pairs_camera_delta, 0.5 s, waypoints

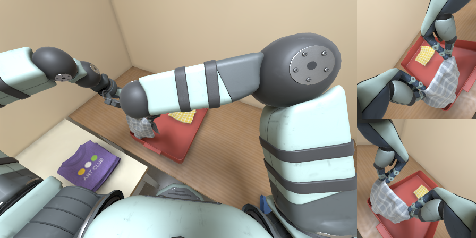R -114 1 481, -30 62 72, 29 -66 69, 0, tips 11 36 104, 19 39 104, 5 42 104, -8 37 47. L -208 -40 508, -8 73 68, -57 52 -63, 0, tips 12 -33 104, 23 -41 105, 4 -43 103, -8 -36 47. Base. Head 5 55. Camera 638, 0 -57 -82

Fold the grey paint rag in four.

R: position x=+5 y=+8 z=+22 rotation rx=-0.9 ry=-2.7 rz=+2.9 thumb thumb_x=+4 thumb_y=+20 thumb_z=-9 index index_x=-2 index_y=-9 index_z=-4 middle middle_x=-1 middle_y=-7 middle_z=-4 ring ring_x=+0 ring_y=+0 ring_z=+0 | L: position x=+4 y=+7 z=+23 rotation rx=-0.9 ry=-2.7 rz=+2.9 thumb thumb_x=+3 thumb_y=-20 thumb_z=-9 index index_x=-6 index_y=+10 index_z=-5 middle middle_x=+0 middle_y=+6 middle_z=-3 ring ring_x=+0 ring_y=+1 ring_z=+1 | base forward=+0 left=+0 turn_left=+0.0
